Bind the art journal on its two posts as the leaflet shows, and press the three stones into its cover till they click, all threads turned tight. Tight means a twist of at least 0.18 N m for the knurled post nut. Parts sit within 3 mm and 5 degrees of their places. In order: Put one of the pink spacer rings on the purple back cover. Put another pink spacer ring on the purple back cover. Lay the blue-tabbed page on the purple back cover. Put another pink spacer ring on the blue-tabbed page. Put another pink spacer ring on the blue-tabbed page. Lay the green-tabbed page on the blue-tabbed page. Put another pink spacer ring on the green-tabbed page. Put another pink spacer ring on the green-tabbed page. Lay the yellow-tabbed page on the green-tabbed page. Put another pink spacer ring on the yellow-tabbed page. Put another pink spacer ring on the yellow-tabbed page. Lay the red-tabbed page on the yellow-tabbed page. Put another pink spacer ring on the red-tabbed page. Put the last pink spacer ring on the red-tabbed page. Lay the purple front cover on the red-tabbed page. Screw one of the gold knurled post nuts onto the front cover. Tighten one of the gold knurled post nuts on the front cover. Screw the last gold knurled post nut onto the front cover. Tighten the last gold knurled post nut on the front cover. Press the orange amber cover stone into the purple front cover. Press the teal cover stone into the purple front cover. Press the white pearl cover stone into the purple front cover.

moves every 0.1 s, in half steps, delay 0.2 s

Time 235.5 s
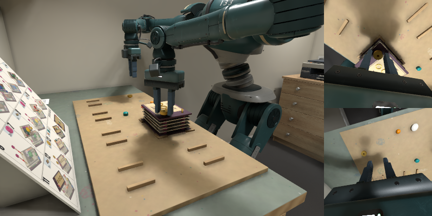C520 R468545485500600500544500410030e478482559 L502557392500600500409500542033e556491341

L500500500500436500500
hold
hold
L500500500500500500481
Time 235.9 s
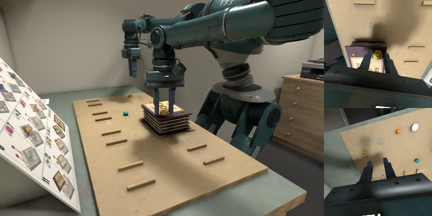C520 R468545485500600500544500410030e478482559 L502557392500600500404500474033e556493341

hold
hold
hold
L500500500500508500500
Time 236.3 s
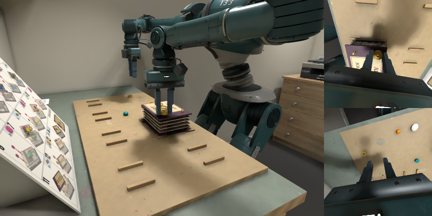C520 R468545485500600500544500410030e478482559 L502557392500600500404500472024e556493341

L500500500500546500500e498488500
L500500500500588500500
L500500500500608500500
L500500500500610500500
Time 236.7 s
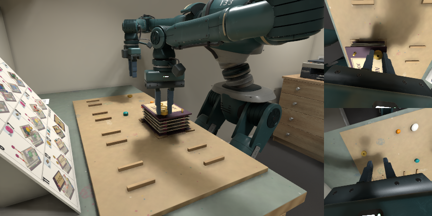C520 R468545485500600500544500410030e478482559 L502557392500600500401500487023e556492341

L500500500500610500500
L500500500500610500500
L500500500500610500500e498486500
L500500500500612500500
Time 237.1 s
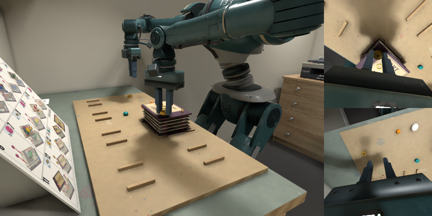C520 R467545485500600500544500410030e478482559 L502557392500600500423500563023e556491341

L500500500500610500500
L500500500500610500500
L500500500500612500500
L500500500500612500500
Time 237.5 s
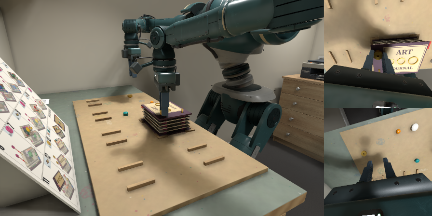C520 R467545485500600500544500410030e478482559 L502557392500600500495500600023e556489341

L500500500500612500500e498486500
L500500500500610500500
L500500498500610500500
L500500498500610500500
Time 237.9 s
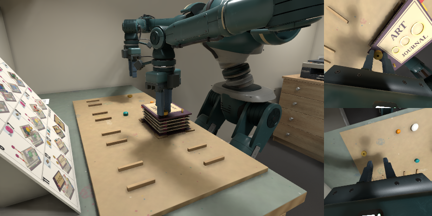C520 R468545485500600500544500410030e478482559 L502557392500600500571499570023e555487342

L500500498500610500500
L500500498500610500500
L500500500500610500500e500488498
L500500500500612500500
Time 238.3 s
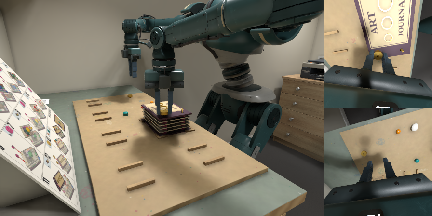C520 R468545485500600500544500410030e478482559 L502557392500600500600500494023e555487342

L500500500500612500500
L500500498500610500500
L500500500500610500500
L500500500500612500500e498494500
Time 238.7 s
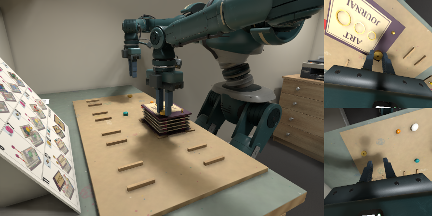C520 R468545485500600500544500410030e478482559 L502557392500600500562500422023e555485342

L500500500500610500500
L500500500500604500500
L500500500500566500500
L500500500500524500500
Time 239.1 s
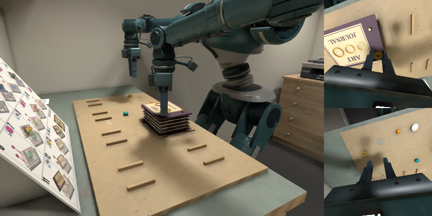C520 R467545485500600500544500410030e478482559 L502557392500600500485500401023e555484342

hold
hold
hold
L500500500500498500510
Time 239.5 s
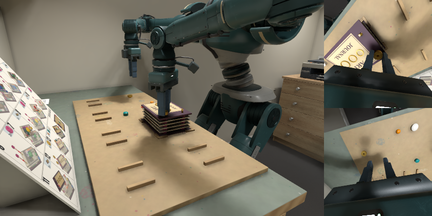C520 R468545485500600500544500410030e478482559 L502557392500600500456500410023e555484342

hold
L500500500500500500500
hold
L500500500500492500500
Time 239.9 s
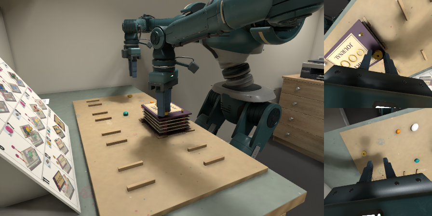C520 R468545485500600500544500410030e478482559 L502557392500600500457500410033e555484342

L500500500500454500500e502498500
L500500500500412500500
L500500500500394500500
L500500500500388500500e500500498
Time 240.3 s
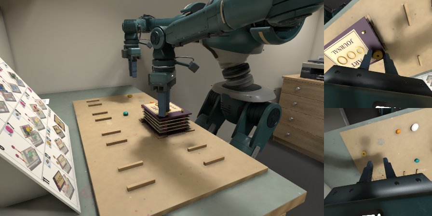C520 R468545485500600500544500410030e478482559 L502557392500600500479500402033e555484342

L500500500500388500500
L500500500500390500500
L500500500500390500500
L500500500500390500500
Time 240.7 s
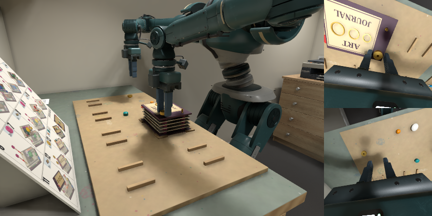C520 R468545485500600500544500410030e478482559 L502557392500600500558500419033e555485342

L500500500500390502500e502500498
L500500500500388502500
L500500500500388500500
L500500500502388500500
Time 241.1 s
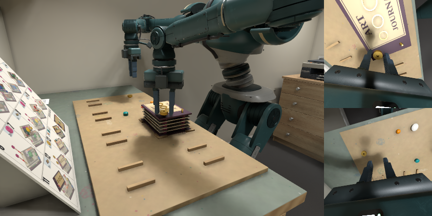C520 R468545485500600500544500410030e478482559 L502557392500600500599500489033e555486342

L498500500500390500500
L500500500500390500500e500502500
L500500500500390500500
L500500500500388500500
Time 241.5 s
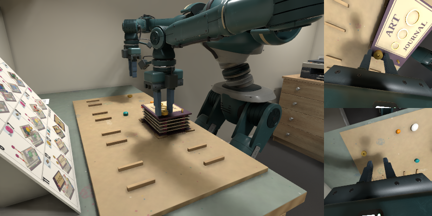C520 R468545485500600500544500410030e478482559 L502557392500600500575500566033e555488342

L500500500500390500500
L500500500500390500500
L500500500500388500500e500500500
L500500500500390500500
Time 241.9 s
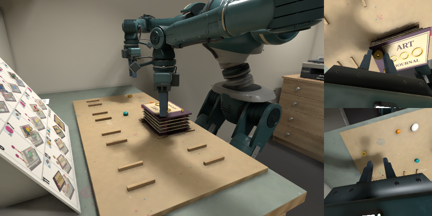C520 R467545485500600500544500410030e478482559 L502557392500600500500500600033e556489341

L500500500500390500500
L500500500500390500500
L500500500500388500500
L500500500500390500500
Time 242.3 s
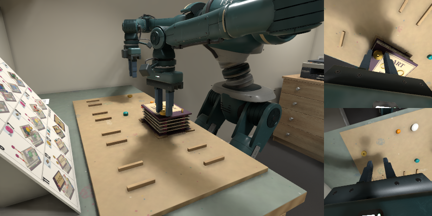C520 R468545485500600500544500410030e478482559 L502557392500600500426500567033e556490341

L500500500500388500500e500502500
L500500500500396500500
L500500500500436500500
L500500500500478500500
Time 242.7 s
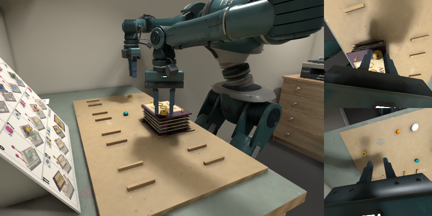C520 R468545485500600500544500410030e478482559 L502557392500600500400500491033e556492341

hold
L500500500500500500481
hold
hold
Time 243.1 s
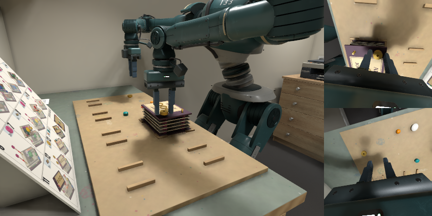C520 R468545485500600500544500410030e478482559 L502557392500600500404500472033e556492341

hold
L500500500500508500500
L500500500500546500500
L500500500500588500500
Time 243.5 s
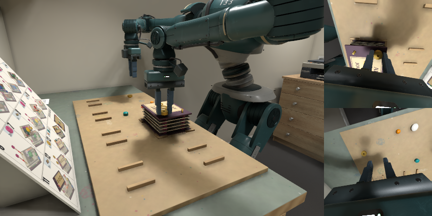C520 R468545485500600500544500410030e478482559 L502557392500600500404500473023e556492341

L500500500500608500500
L500500500500610500500e496486501
L500500500500610500500
L500500500500610500500
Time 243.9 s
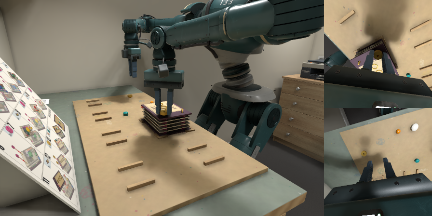C520 R468545485500600500544500410030e478482559 L502557392500600500407500537023e556492341

L500500500500612500500
L500502500500612500500
L500500500498612500500
L500500500500612500500e496486501
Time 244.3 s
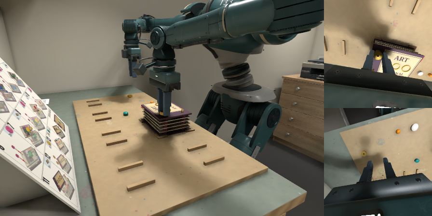C520 R468545485500600500544500410030e478482559 L502557392500600500464500593023e556490341

L500502500500610500500
L500502500500610500500
L500502500500610500500
L500502500500610500500
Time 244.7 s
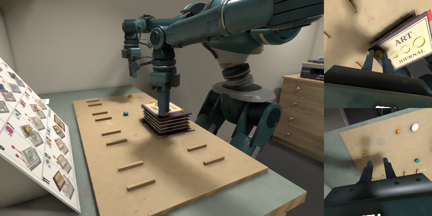C520 R468545485500600500544500410030e478482559 L502557392500600500546500589023e555488342

L500502500500612500500
L500502500500610500500e500488498
L500502500500610500500
L500502500500610500500
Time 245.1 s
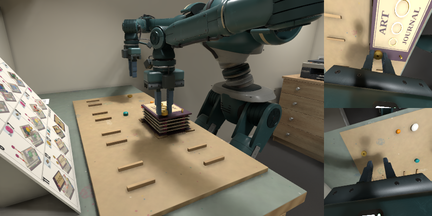C520 R468545485500600500544500410030e478482559 L502557392500600500597500525023e555487342

L500502500500612500500
L500502500500612500500
L500502500500610500500e498490500
L500502500500612500500
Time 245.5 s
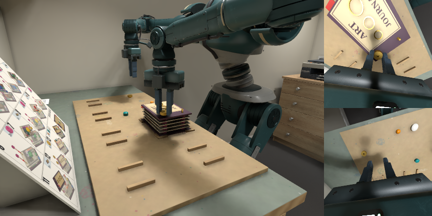C520 R468545485500600500544500410030e478482559 L502557392500600500584500445023e555486342

L500502500500612500500
L500502500500610500500
L500502500500610500500
L500502500500604500500
